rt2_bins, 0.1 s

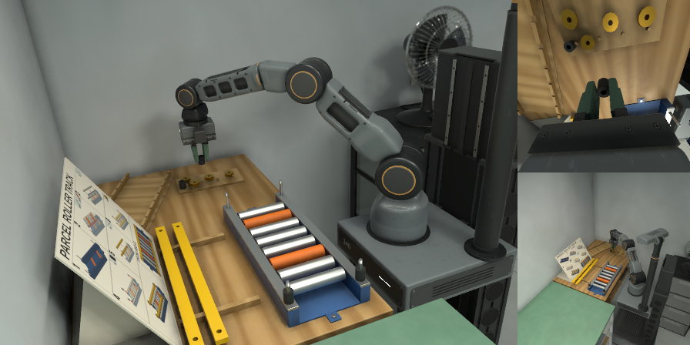R 470 -395 131, -1 -7 -100, -100 6 1, 19. Base. Camera 691 813 616, -28 -86 -42, -94 34 -8

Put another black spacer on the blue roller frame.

0 126 149 129 128 127 127 255 128 128 128
